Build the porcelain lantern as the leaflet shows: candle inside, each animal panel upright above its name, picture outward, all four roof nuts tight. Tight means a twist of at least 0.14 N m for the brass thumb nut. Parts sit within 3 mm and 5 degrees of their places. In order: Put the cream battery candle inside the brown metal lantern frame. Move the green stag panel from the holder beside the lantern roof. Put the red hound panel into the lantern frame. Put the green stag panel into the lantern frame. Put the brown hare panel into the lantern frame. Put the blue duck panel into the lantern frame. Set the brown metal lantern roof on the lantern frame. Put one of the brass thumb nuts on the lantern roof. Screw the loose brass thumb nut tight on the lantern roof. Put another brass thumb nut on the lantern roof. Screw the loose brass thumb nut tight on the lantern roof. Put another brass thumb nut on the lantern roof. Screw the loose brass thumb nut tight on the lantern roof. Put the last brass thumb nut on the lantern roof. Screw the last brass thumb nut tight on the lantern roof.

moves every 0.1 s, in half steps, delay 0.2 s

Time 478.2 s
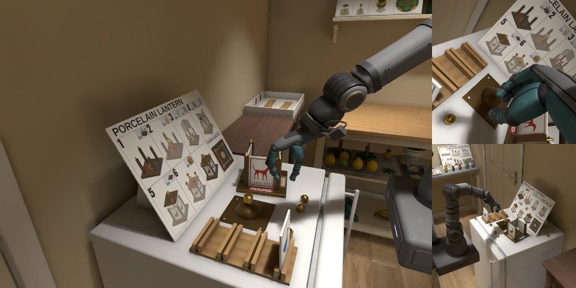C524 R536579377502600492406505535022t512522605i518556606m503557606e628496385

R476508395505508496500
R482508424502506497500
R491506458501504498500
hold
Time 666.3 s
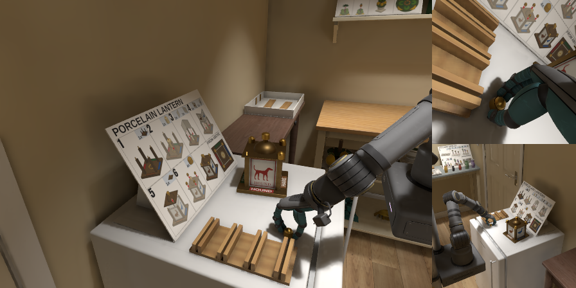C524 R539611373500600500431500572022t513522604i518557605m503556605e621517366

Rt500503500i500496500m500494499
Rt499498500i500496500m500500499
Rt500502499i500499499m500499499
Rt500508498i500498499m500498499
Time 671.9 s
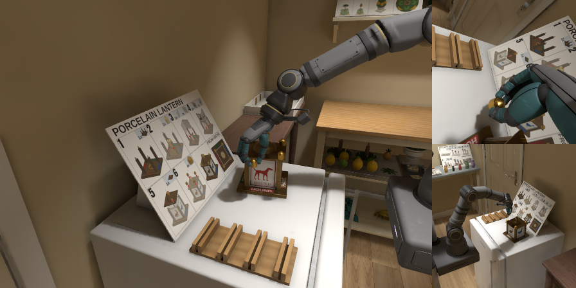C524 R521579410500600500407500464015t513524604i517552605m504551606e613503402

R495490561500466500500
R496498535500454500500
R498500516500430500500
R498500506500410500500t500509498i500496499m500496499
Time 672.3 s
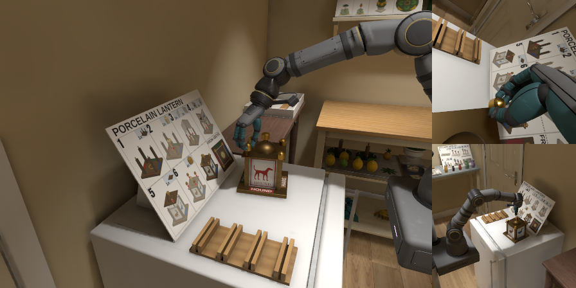C524 R520576422500600500417500444015t513524604i517552605m504551606e608509411

R500500503500406500500t501510497i500495498m500496498
R500502503500430500500m500495498
hold
hold
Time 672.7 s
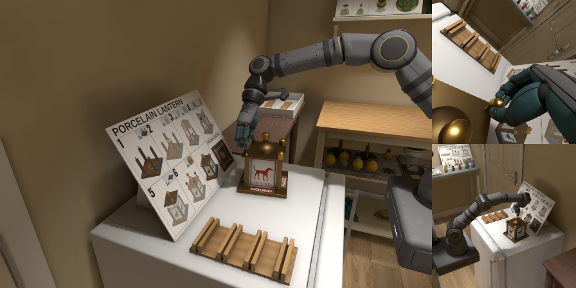C524 R519576424500600500448500414015t513525604i518552605m503551606e601518417

Rt500506499i500496500m500497499
R500498500500500500500
Ri500496499
Rt500507498
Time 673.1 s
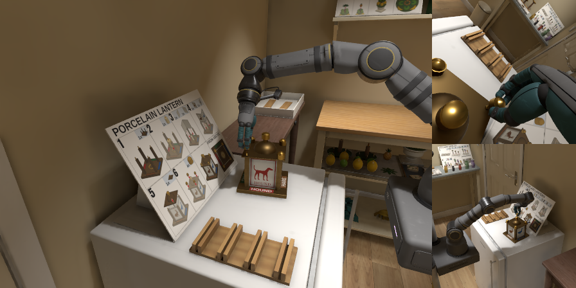C524 R519576424500600500463500407015t513524604i518552605m503551606e597523418

R502500501
R503506500
R503512500
R501516498
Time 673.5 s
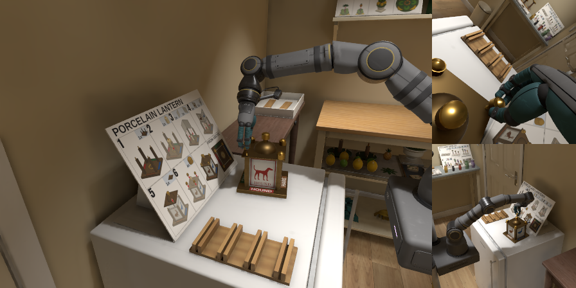C524 R519576424500600500463500407015t513525604i518552605m503551606e597523418

R500516500
R500516500
R502516501
R502512501500498500500
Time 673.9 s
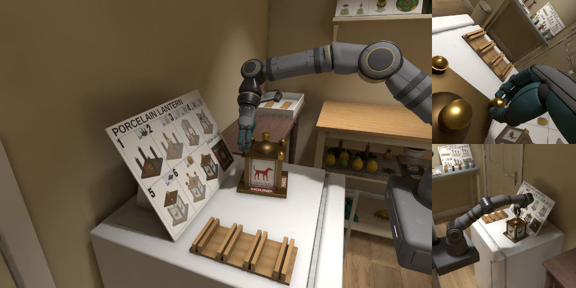C524 R519579423500600500463500407015t513525604i518552605m503551606e597523418

hold
hold
hold
hold
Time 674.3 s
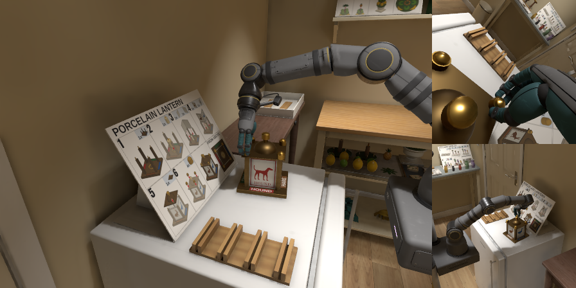C524 R519581423500600500464500407015t513525604i518553605m503551606e597523418

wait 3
R500498503500524500500
R500498503500550500500
R502496501500588500500
R500498500500612500500i499495498m501496498
R500498500500630500500t501508498i499494498
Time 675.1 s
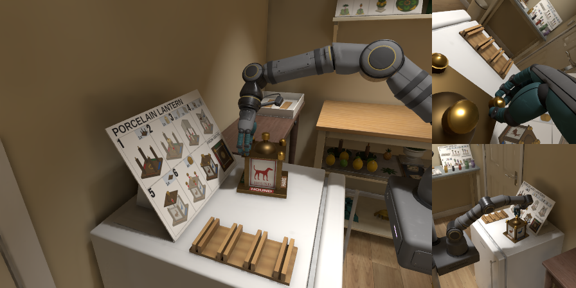C524 R519581423500600500454500411015t513525604i518553605m503551606e599520418

R502498501500634500500t501509498i499494498m501495498
R502498501500632500500t501510497i499494498
R502498501500626500500
R502498501500618500500i499493498
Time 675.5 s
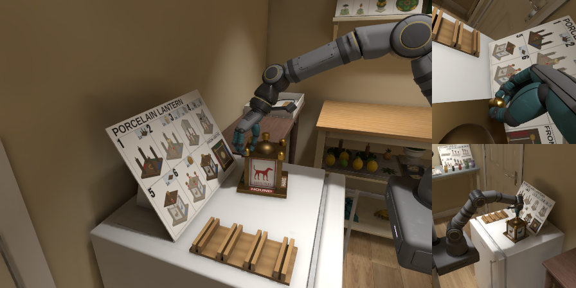C524 R519581423501600500405501469014t513525604i518553605m504551605e611505404

R500498500500610500500
R500500500500608500500
R499500502502614501500
R499498502503622500500
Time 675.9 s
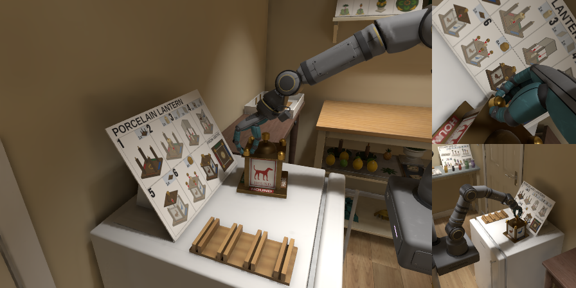C524 R519581423501600499407501537014t513526604i518553605m504552606e611502390

R499496502504630498500e433546410
R498496503504636498500
R499496502504638498500
R499496502504638498500
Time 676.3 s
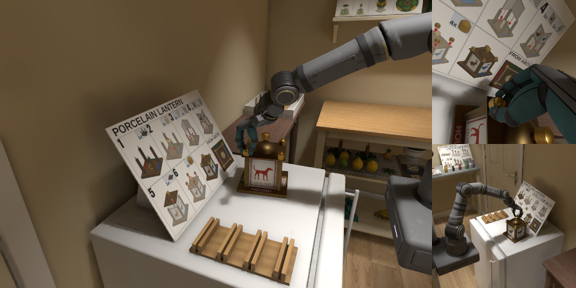C524 R519581423500600498445502583014t513525604i518553605m504551605e605505379

R499498502503636500500
R500498500501628498500
R500498500501592498500
Rt504511497i499495498
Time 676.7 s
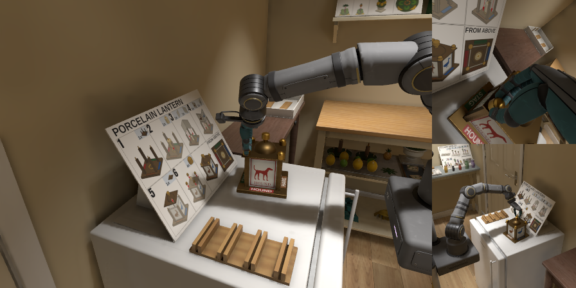C524 R519581424499600500531500595014t512524604i518552605m504551606e586524374

hold
hold
R500498500
Rt502507499i500495499m500496499
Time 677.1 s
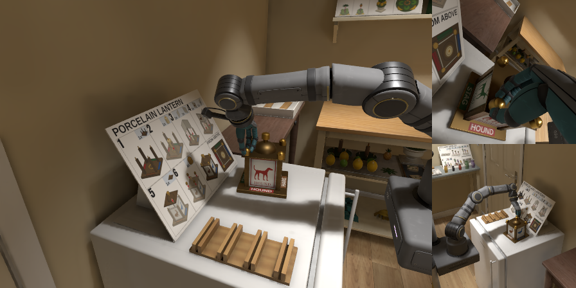C524 R519581424500600501558500581015t513525604i517552605m504551606e581530378

R502498501498496499500t501502500i500498500m500499500
R502498501500490500500t500499500i500501500m500501500
R502496501500478500500t500499500m500501500
R502494501500460500500t500498500i500502500m500502500
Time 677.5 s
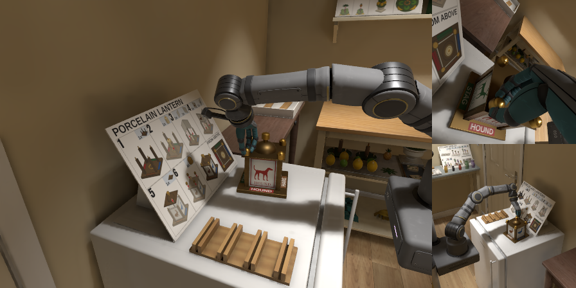C524 R519581424500600500558500582016t513524604i518553605m503552606e581530377

R502492501500432500500t500498500i500502500m500502500
R502492501500404500500t500496500i500504500m500504500
R503494500500386500500i500503500
R503496500500378500500
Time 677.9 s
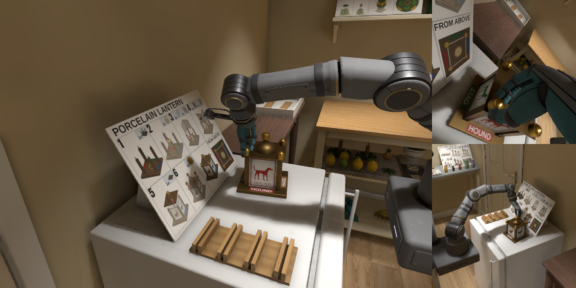C524 R519580424500600500534500594021t513522604i518555605m503554606e588521373

R503498500500376500500t500500499i500501500m500504499
R501500498500374500500t500500499i500501500m500503499
R500500500499376502500t500500501i500501500
R502500501499376502500t500500501i500501500
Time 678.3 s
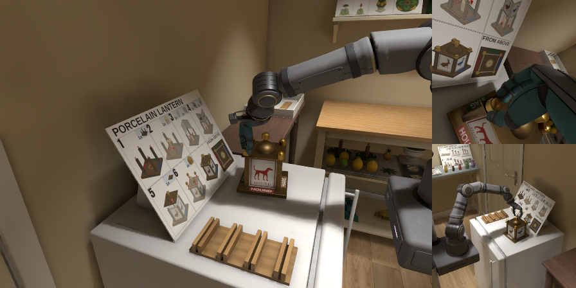C524 R519580424500600500465500594026t513519604i518558605m503559606e603507376

R500498503499382502500
R501496506499386502500
R499496504499390502500
R499496504499386502500
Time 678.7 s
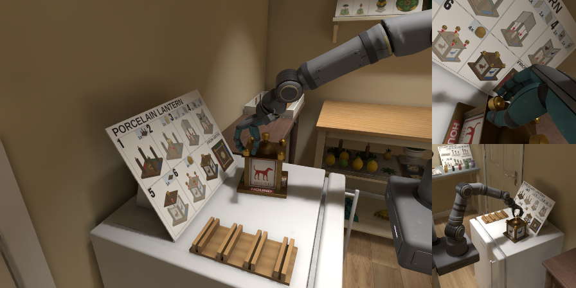C524 R520580423501600500412501548028t513519605i518559605m503560605e611502389

R498496503498382503500
R496496502496378502500
R496498502496376502500
R498502503494376501500
